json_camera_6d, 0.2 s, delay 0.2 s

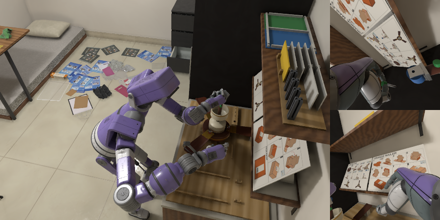R 259 167 1237, 36 -14 92, 90 -19 -39, 32, tips 15 15 124, 15 79 126, 6 43 74, -10 40 66. L 323 -115 1501, 28 -77 58, -89 3 46, 3, tips 18 -34 106, 18 -58 108, 7 -45 62, -10 -43 56. Base. Camera 2181, -1 -71 -71
{"right": {"position": [0.259, 0.167, 1.237], "rotation": [-0.231, -0.972, -0.052, 0.902, -0.194, -0.385], "gripper": 0.032, "thumb": [0.015, 0.015, 0.124], "index": [0.015, 0.079, 0.126], "middle": [0.006, 0.043, 0.074], "ring": [-0.010, 0.040, 0.066]}, "left": {"position": [0.323, -0.115, 1.501], "rotation": [0.364, 0.642, 0.675, -0.889, 0.026, 0.456], "gripper": 0.003, "thumb": [0.018, -0.034, 0.106], "index": [0.018, -0.058, 0.108], "middle": [0.007, -0.045, 0.062], "ring": [-0.010, -0.043, 0.056]}, "base": [0.000, 0.000, 0.000]}

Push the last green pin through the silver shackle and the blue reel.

{"right": {"position": [0.259, 0.167, 1.237], "rotation": [-0.231, -0.971, -0.052, 0.902, -0.194, -0.385], "gripper": 0.032, "thumb": [0.015, 0.014, 0.124], "index": [0.015, 0.079, 0.126], "middle": [0.006, 0.043, 0.073], "ring": [-0.010, 0.040, 0.066]}, "left": {"position": [0.325, -0.055, 1.504], "rotation": [0.360, 0.480, 0.800, -0.917, 0.023, 0.399], "gripper": 0.001, "thumb": [0.018, -0.037, 0.105], "index": [0.020, -0.052, 0.105], "middle": [0.007, -0.045, 0.062], "ring": [-0.010, -0.044, 0.056]}, "base": [0.000, 0.000, 0.000]}
